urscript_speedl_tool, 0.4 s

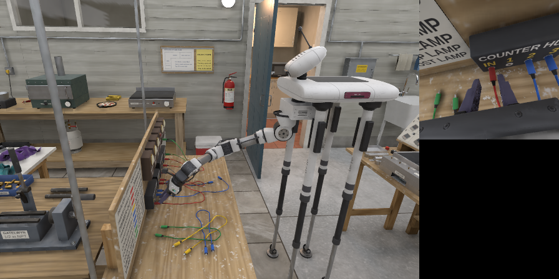R -241 796 1132, -64 76 -8, -9 3 100, 32. Base. Camera 889, 0 37 93, 100 -1 0

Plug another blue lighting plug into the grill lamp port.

speedl(in_tool([-0.077, -0.150, -0.121, 0.65, -0.01, -0.78]), a=5)
rq_move(180)
set_base([0.000, 0.000, 0.000])
